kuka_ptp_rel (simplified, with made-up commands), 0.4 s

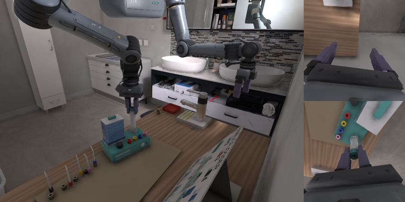R joints 55 50 -105 118 -60 -39 22, 257 -218 970, 1 0 -100, -79 -61 -1, 23. L joints 15 1 1 85 5 -99 -6, 518 266 1013, 0 0 -100, 0 100 0, 94. Torso joints 671. Base. Camera 823 -595 1320, -69 60 -41, 65 76 0

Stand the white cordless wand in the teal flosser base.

R: PTP_REL {A1 -1.56, A2 -0.68, A3 -0.46, A4 -2.65, A5 2.96, A6 -0.33, A7 -2.90}
R: GRIP(18.0)
